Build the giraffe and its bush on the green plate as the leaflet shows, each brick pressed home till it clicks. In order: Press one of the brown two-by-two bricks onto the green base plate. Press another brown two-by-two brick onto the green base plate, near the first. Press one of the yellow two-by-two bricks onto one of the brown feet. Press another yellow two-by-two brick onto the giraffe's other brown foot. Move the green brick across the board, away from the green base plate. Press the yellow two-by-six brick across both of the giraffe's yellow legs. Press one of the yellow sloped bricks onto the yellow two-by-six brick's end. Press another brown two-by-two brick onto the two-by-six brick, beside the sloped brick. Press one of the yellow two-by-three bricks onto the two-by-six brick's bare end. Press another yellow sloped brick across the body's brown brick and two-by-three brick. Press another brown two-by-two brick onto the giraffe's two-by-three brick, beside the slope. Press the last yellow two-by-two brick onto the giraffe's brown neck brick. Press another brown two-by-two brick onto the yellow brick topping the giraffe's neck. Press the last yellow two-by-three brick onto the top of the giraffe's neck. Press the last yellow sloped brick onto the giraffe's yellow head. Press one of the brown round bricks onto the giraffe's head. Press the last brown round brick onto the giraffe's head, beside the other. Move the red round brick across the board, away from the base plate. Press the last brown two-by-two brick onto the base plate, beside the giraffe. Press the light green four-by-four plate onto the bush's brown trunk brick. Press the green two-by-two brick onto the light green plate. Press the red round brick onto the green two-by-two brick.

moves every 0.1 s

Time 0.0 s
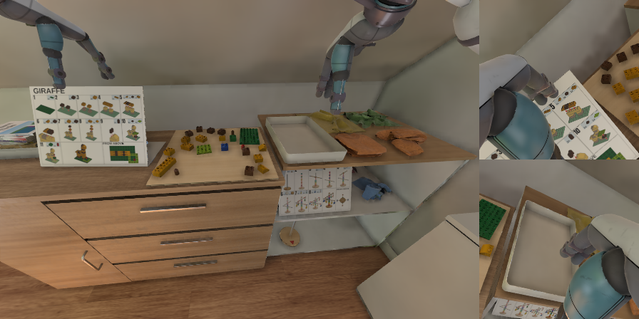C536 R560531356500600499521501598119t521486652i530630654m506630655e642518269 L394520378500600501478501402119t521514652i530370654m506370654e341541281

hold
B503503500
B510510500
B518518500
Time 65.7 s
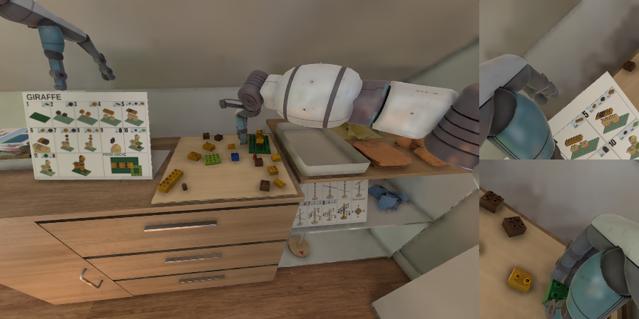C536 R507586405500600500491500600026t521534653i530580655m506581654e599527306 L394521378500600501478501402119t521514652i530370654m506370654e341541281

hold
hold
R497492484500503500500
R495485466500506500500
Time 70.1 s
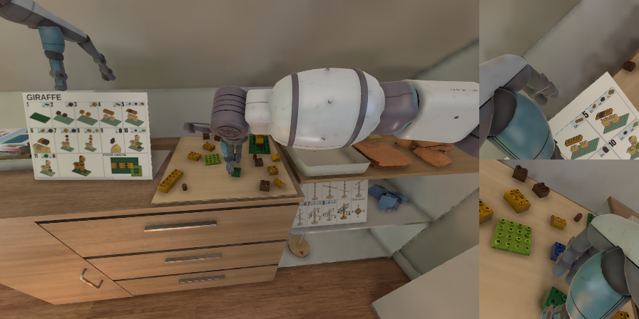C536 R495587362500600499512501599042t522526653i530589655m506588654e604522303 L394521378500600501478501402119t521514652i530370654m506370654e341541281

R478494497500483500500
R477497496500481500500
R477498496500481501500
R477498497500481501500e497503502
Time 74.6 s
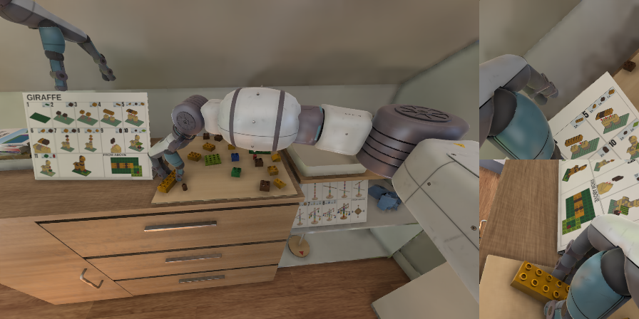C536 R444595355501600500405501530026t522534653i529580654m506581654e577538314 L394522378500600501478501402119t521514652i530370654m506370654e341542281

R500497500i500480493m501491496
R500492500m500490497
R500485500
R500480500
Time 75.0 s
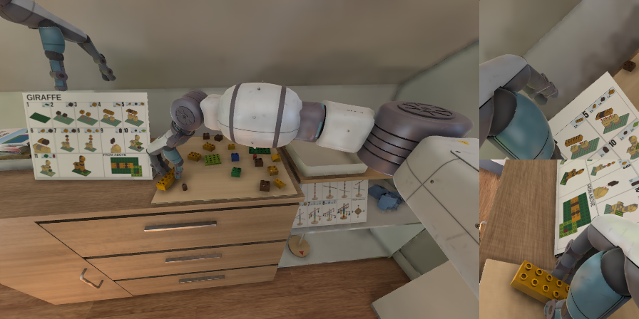C536 R444591355501600500405501530025t522534653i530580654m506581654e577537314 L394522378500600501478501402119t521514652i530370654m506370654e341542281

R500482500
R500491500
hold
hold
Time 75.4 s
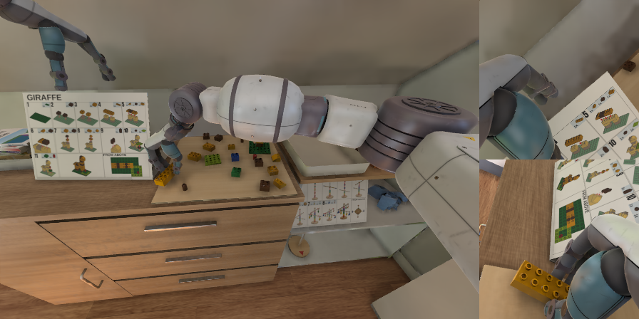C536 R444587355501600500405501530025t522534653i530580654m506581654e577535314 L394522378500600501478501402119t521514652i530370654m506370654e341542281

R514497511500499500500e509500498
R528494522500498500500e519501495
R539492530500497500500e522504494
R541493532500497500500e523506493
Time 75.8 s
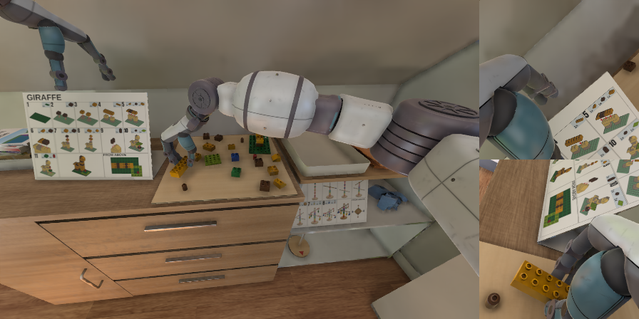C536 R456585364500600501404500527025t522534653i530580654m506581654e583536313 L394521378500600501478501402119t521514652i530370654m506370654e341542281

R542495533500497500500e520507494
R542495533500497500500e518507494
R542494533500497500500e515506495
R543495533500497500500e512505496
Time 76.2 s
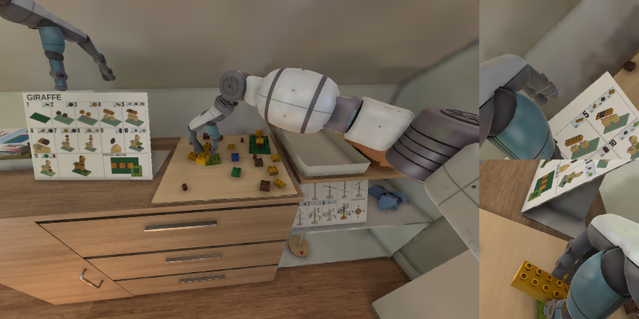C536 R474582378500600501403500523025t522534653i530580654m506581654e591539310 L394521378500600501478501402119t521514652i530370654m506370654e341541281

R542496533500497499500e510504496
R542495534500497499500e505502498
R542495533500497499500e504502498
R542494533501497500500e503500499
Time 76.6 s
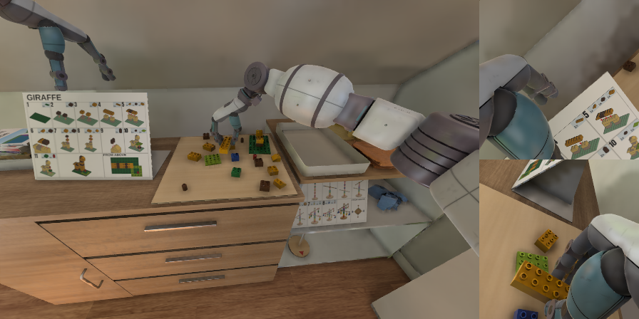C536 R492581392500600501402500518025t522534653i530580654m506581654e594540309 L394522378500600501478501402119t521514652i530370654m506370654e341541280

R541496533501497500500e499500501
R542496533500497499500e495499502
R542496533500497499500e491497504
R541496533500497499500e487495505
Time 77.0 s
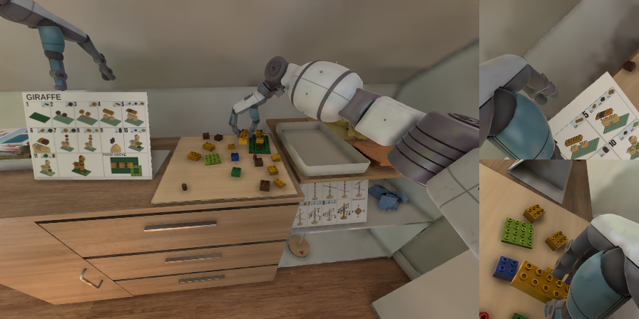C536 R510579405499600501401499513025t522534653i530580654m506581654e593540309 L394521378500600501478501402119t521514652i530370654m506370654e341541281

R541497533501497499500e483493507
R539499531501497499500
R531505525
R520511517500499499500
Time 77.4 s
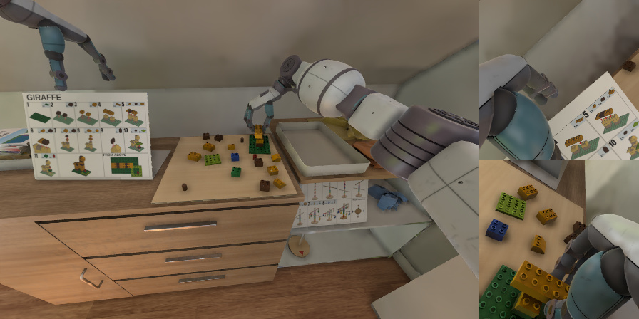C536 R525580417499600501400499510025t522534653i530580654m506581654e585539312 L394521378500600501478501402119t521514652i530370654m506370654e341541281

R510510508
hold
hold
hold
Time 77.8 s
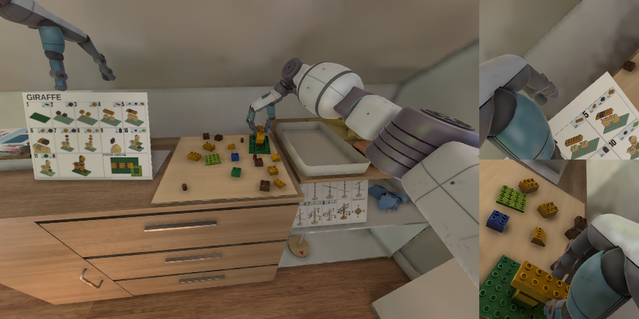C536 R527581418500600501400500510025t522534653i530580654m506581654e583540313 L394521378500600501478501402119t521514652i530370654m506370654e341542281

hold
R500500501
R499499501
hold
hold
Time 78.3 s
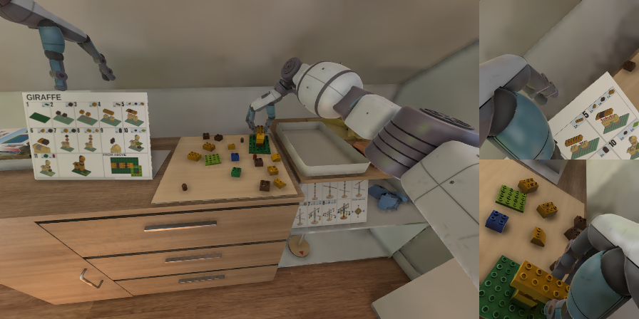C536 R527581418500600501400500510025t522534653i530580654m506581654e583539313 L394521378500600501478501402119t521514652i530370654m506370654e341541281

hold
hold
R501503500
R500505499500499501500
R500505499
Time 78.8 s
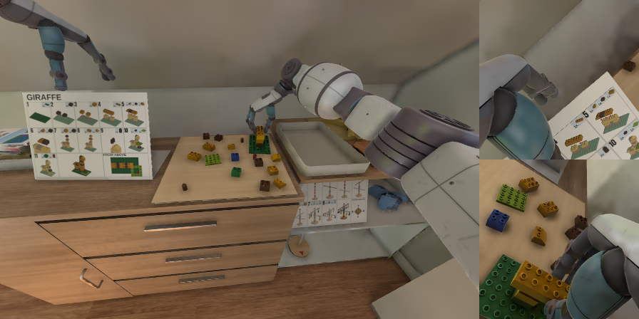C536 R527582418500600501400499509025t522534653i530580654m506581654e583540313 L394521378500600501478501402119t521514652i530370654m506370654e341542281

R500504500
hold
R500501499
hold
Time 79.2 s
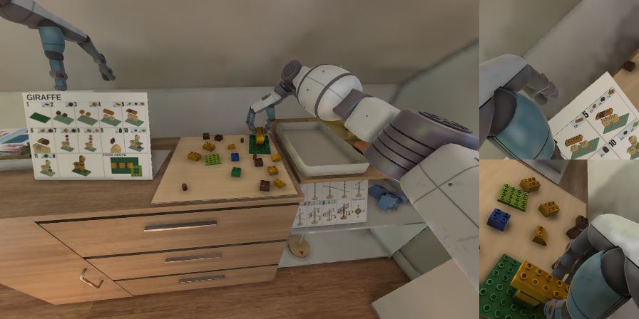C536 R527583418499600501400499509025t522534653i530580654m506581654e583541313 L394521378500600501478501402119t521514652i530370654m506370654e341542281

R501501500
R501501501
R500501502
hold
